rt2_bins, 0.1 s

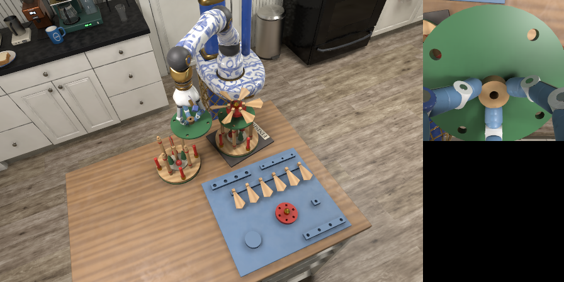R 499 -347 299, 7 -3 -100, -44 -90 0, 23, tips 0 -21 146, 19 11 146, -14 8 146. Base. Camera 1188 -456 1033, -59 15 -79, 35 93 -8

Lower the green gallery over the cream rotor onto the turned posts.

0 123 111 122 128 128 116 241 128 128 128 128 128 128 128 128 128 128 128 128
